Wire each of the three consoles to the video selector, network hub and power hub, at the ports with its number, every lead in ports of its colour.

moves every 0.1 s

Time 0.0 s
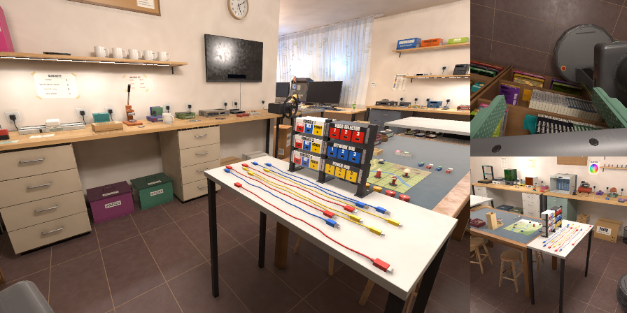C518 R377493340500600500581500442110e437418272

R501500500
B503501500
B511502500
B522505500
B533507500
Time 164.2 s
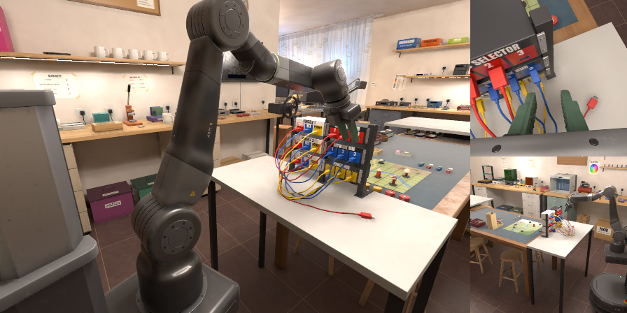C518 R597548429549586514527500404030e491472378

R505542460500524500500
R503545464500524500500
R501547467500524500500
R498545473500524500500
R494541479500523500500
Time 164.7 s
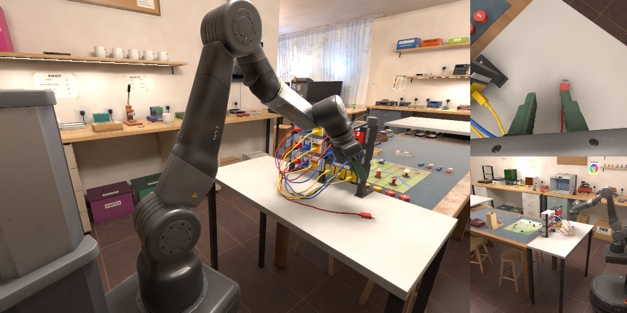C518 R599573409550586491482500402030e499475381

R491533487500519500500
R489524493500514500500
R492514497500508500500
R496504499
hold
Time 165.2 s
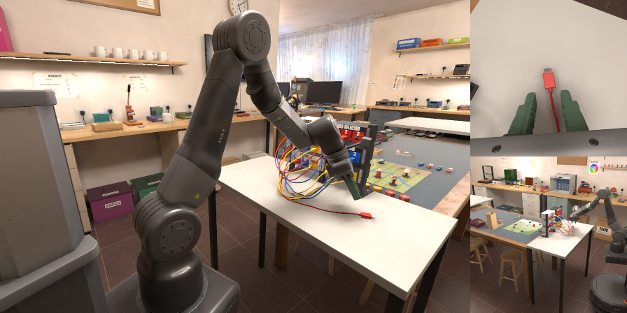C518 R595584406546586480461500408030e503478385

hold
R506511496500498500500
R512523493500497500500
R514528492500496500500
R513526493500496500500
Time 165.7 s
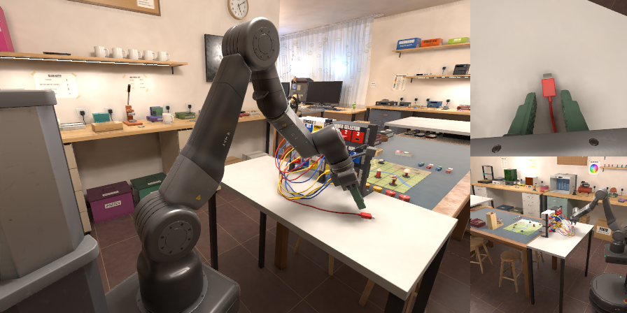C518 R600593403547586482464500407030e510482386

R510520495
R507513497
R503506498
hold
hold
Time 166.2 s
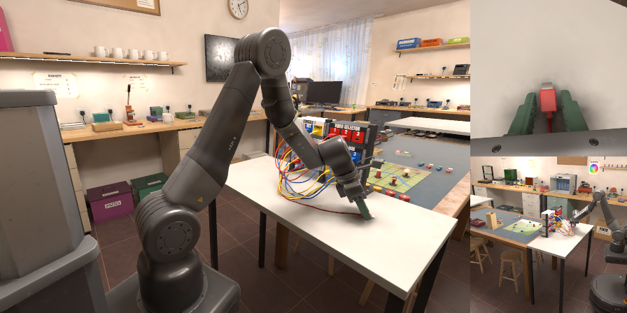C518 R604600402547587483466500406030e515485387

hold
R499499500500500500469
hold
hold
hold
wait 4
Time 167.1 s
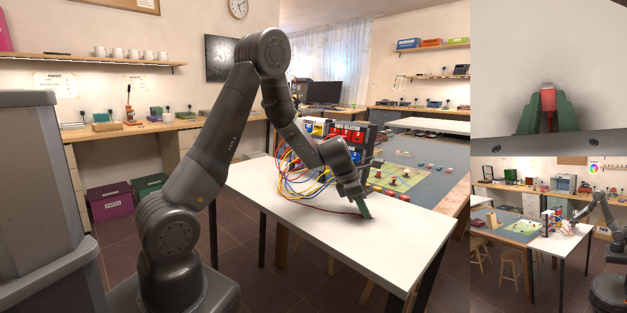C518 R604600402547587483466500406018e515485387

R498486502500496499500
R498471506500491499500
R497459510500485500500
R496453514500480500500
R495450518500479500500
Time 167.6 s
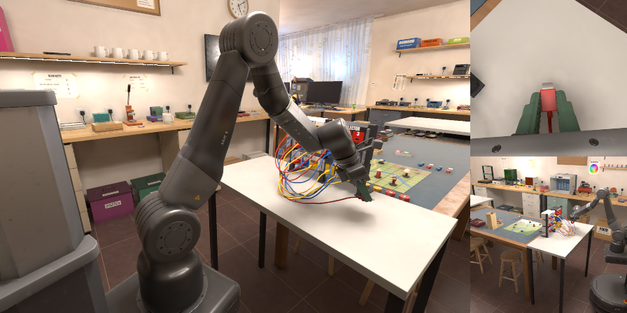C518 R603583406550586494487500401018e505478382

R493451521500479500500
R493453524500478500500
R493454526500478500500
R493456531500479500500
R494459534500478500500
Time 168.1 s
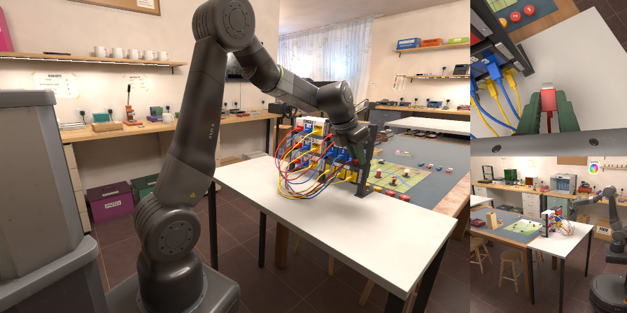C518 R599558421549586514528500404018e493472376

R498468535500478500500
R502477534500479500500
R505488528500484500500
R506496520500489500500
R504499510500494500500
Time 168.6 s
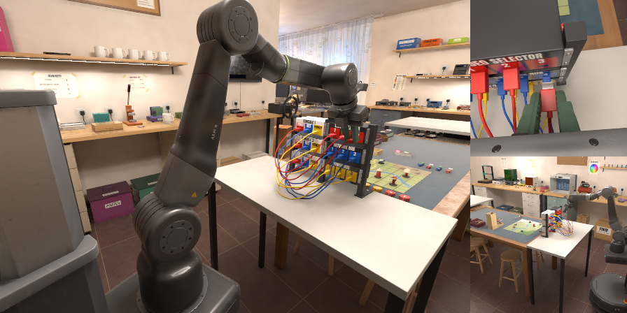C518 R601547437541587529558500419018e496474380

hold
hold
hold
R504500503
R509500507
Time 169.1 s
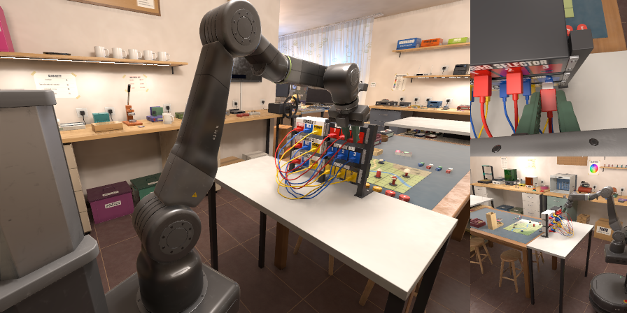C518 R602547438540587530559500420018e498475381

R510500507500500499500
R509500506
R508499507
R510500508
R510500507
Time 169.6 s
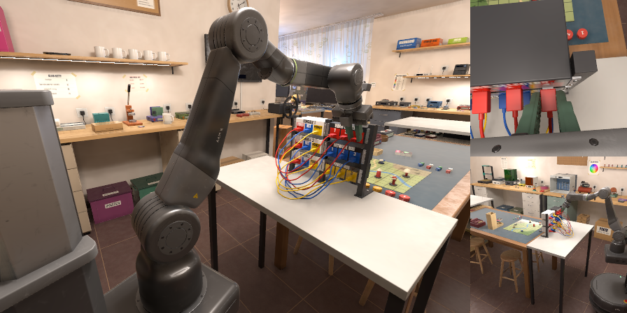C518 R606547441540587529559500420018e502478384

hold
R503500502
R500500500
hold
R500500500
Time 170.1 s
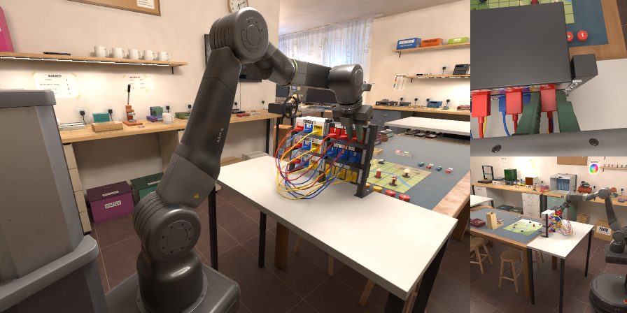C518 R607548442541586530559500420018e502477384

hold
hold
R499499500500500500500
hold
hold
hold
R499499500500500500512
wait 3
R499500499
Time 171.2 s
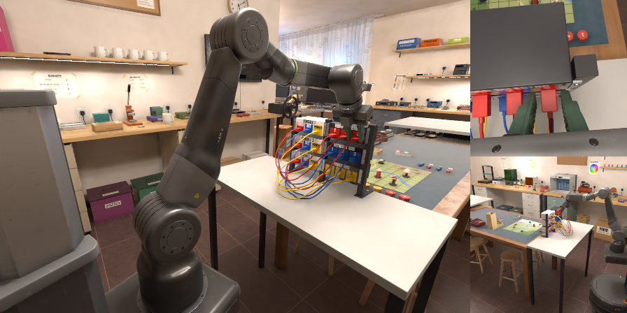C518 R607548442540587529559500419030e502477384

hold
R496495497
R489487492
R482480487
R477476483
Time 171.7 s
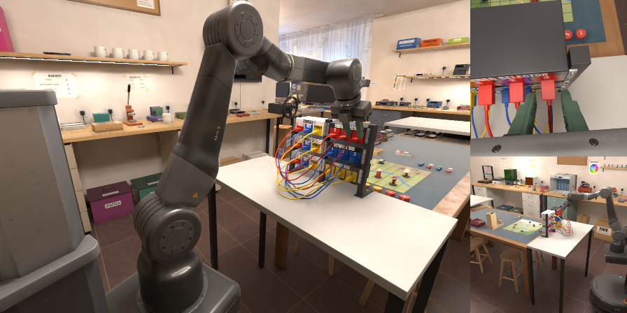C518 R603543439540587530559500419030e497475380

R476475482
R475476482
R475476482
R474476481
R475477481
